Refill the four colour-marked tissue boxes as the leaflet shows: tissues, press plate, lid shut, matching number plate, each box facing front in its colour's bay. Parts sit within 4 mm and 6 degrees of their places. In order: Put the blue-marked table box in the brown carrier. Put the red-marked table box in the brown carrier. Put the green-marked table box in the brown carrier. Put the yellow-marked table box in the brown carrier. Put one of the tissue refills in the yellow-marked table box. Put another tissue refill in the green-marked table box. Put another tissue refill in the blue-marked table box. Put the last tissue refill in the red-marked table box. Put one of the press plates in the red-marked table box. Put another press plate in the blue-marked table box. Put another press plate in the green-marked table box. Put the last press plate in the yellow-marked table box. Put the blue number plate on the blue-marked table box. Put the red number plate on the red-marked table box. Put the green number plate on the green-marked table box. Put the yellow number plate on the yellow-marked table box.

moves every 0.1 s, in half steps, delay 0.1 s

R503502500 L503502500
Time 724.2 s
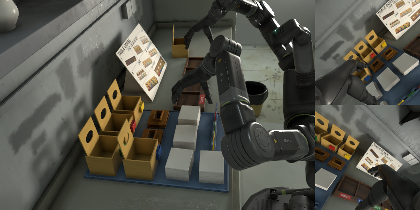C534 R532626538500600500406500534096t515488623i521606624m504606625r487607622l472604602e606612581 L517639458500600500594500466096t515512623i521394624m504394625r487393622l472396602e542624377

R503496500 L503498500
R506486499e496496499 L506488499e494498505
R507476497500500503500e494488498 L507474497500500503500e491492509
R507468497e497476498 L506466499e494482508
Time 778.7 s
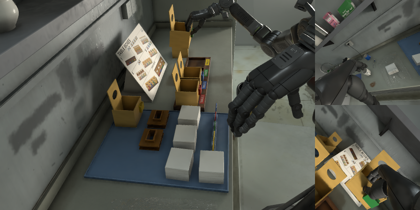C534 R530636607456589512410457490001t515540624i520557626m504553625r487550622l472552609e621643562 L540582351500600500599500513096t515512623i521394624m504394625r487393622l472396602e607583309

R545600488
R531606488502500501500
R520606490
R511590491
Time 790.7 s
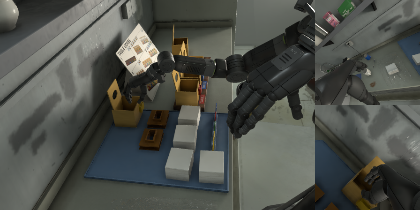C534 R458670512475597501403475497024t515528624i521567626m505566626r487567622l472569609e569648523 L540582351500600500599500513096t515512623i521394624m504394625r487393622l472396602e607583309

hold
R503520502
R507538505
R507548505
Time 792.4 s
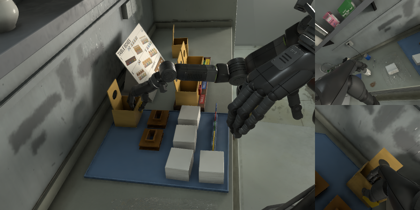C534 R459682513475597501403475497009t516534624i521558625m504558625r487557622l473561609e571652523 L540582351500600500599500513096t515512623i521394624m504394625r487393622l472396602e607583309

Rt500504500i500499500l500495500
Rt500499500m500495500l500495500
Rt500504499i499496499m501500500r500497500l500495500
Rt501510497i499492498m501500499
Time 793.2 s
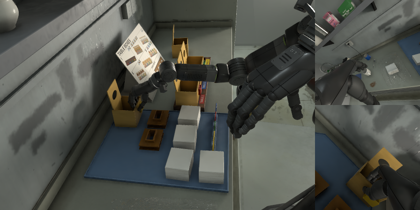C534 R459682513475597501403475497001t515539624i521555626m504553624r487550622l472551609e571652523 L540582351500600500599500513096t515512623i521394624m504394625r487393622l472396602e607583309

R500474500
R500482500
R502490501
R502496501502500501500
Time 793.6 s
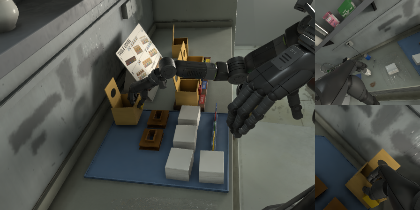C534 R459677513475597501403475497001t515538624i520555626m504553625r487549622l472551609e570651523 L540582351500600500599500513096t515512623i521394624m504394625r487393622l472396602e607583309

hold
hold
R503478500
R506454502
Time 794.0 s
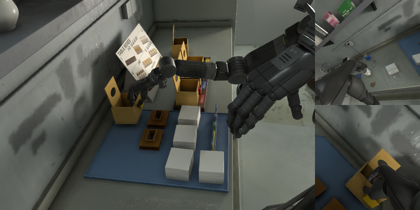C534 R459677513475597502403475496001t515538624i520555626m504553625r487549622l472551609e570651523 L540582351500600500599500513096t515512623i521394624m504394625r487393622l472396602e607583309

R510426507
R518410513
R527400524
R538406532
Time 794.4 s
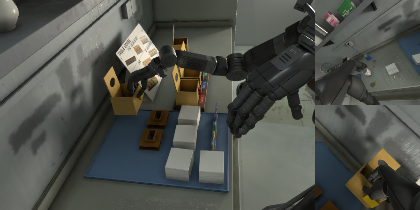C534 R460662514475597502403475497001t515538624i520555626m504553625r487549622l472551609e569647526 L540582351500600500599500513096t515512623i521394624m504394625r487393622l472396602e607583309

R549414545502500501500
R556424555500500503500
R562436564500500503500
R565446571
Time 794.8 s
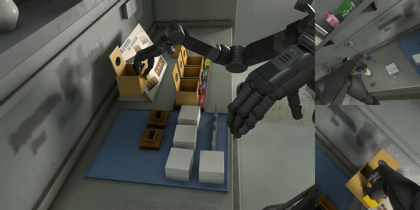C534 R470643523474596502404474497001t515538624i520555626m504553625r487549622l472551609e572643536 L540582351500600500599500513096t515512623i521394624m504394625r487393622l472396602e607583309

R567456575502498501500t500514495i500489496
R567460578503500502500
R568466581502500504500
R567470582
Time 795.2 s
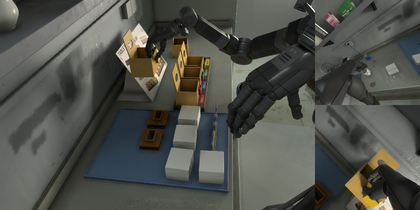C534 R484632540472596504404472496001t515538624i521555626m504553625r487549622l472551609e582640548 L540582351500600500599500513096t515512623i521394624m504394625r487393622l472396602e607583309

R567470585502500501500
R565470584503500502500
R563474584e545490527
R561474586500500503500
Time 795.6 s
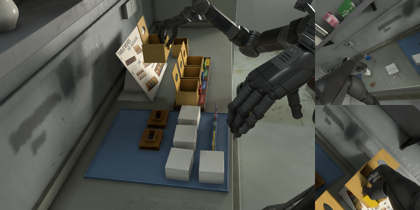C534 R497626558470595505405470495001t515538624i521555626m504553625r487549622l472551609e595637558 L540582351500600500599500513096t515512623i521394624m504394625r487393622l472396602e607583309

R561474586502500504500
R561474586
R561474586503502502500
R559472586
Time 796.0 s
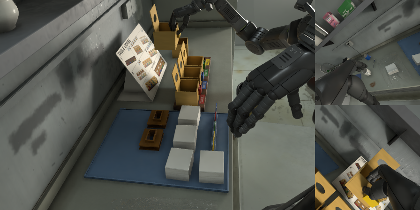C534 R510620578467594505406468495001t515538624i521555626m504553625r487549622l472551609e602635562 L540582351500600500599500513096t515512623i521394624m504394625r487393622l472396602e607583309

R557474585503500502500
R559474586503500502500
R559474586503500502500
R559476586503500502500
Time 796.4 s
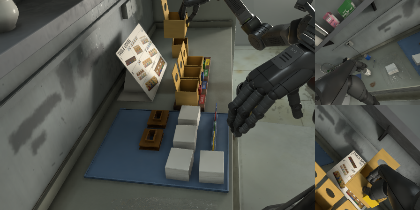C534 R523614597465594507406466495001t515538624i521555626m504553625r487549622l472551609e606631565 L540582351500600500599500513096t515512623i521394624m504394625r487393622l472396602e607583309

R559480586502502504500
R559484586502502504500
R558496584505500503500
R554514578505500503500
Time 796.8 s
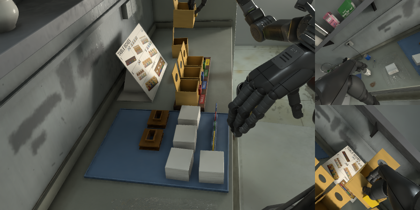C534 R535610617463592508407463495001t515538624i521555626m504553625r487549622l472551609e608623568 L540582351500600500599500513096t515512623i521394624m504394625r487393622l472396602e607583309

R547538565503502502500
R537560551503502502500
R529584535t499514495l501499500
R521598525503500502500
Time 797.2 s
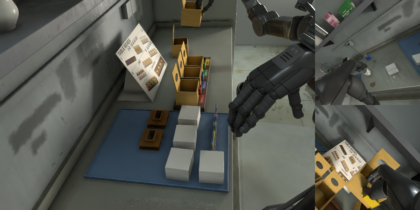C534 R545617633460591509408460494001t515538624i521555626m504553625r487549622l472551609e610620570 L540582351500600500599500513096t515512623i521394624m504394625r487393622l472396602e607583309

R516608516
R510608510
R507610505
R504608501
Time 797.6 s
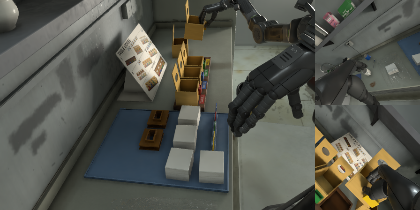C534 R549640637459591510409459494001t515538624i521555626m504553625r487549622l473550610e610629567 L540582351500600500599500513096t515512623i521394624m504394625r487393622l472396602e607583309

R503606500
R503604500
R503586500
R501568498r501497498l499500500
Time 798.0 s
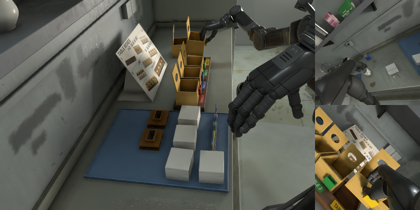C534 R550663638459591510409459494001t515538624i521555626m504553625r487549622l473550610e611635564 L540582351500600500599500513096t515512623i521394624m504394625r487393622l472396602e607583309

R500540497
R500520497
R500508497
hold
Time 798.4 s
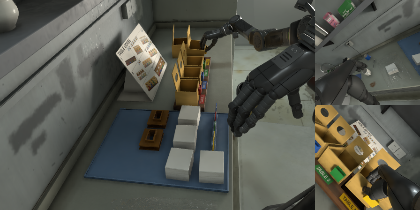C534 R550674638459591510409460494001t515538624i521555626m504553625r488549621l472550610e611636564 L540582351500600500599500513096t515512623i521394624m504394625r487393622l472396602e607583309

hold
R501500498502502501500
hold
hold
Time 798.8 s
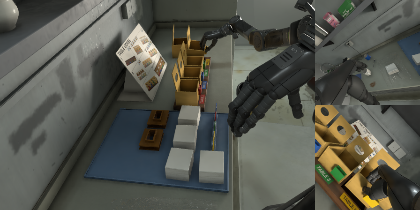C534 R550674638459591511409459494001t515538624i521555626m504553625r488549621l472550610e611637564 L540582351500600500599500513096t515512623i521394624m504394625r487393622l472396602e607583309

hold
hold
hold
hold
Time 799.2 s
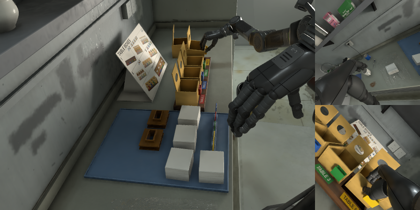C534 R550674638459591511409459494001t515538624i521555626m504553625r488549621l472550610e611637563 L540582351500600500599500513096t515512623i521394624m504394625r487393622l472396602e607583309

R500498497
R498498496
R498498496
Rt498514495r500498499l501499499
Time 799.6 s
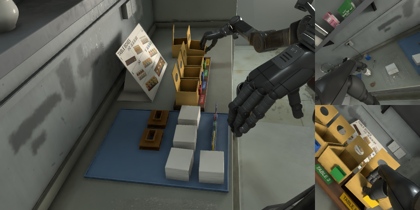C534 R550674638459590511409459494001t515538624i521555626m504553625r488550621l472550610e611637563 L540582351500600500599500513096t515512623i521394624m504394625r487393622l472396602e607583309

hold
hold
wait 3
R500500497
R501500496 B500499500
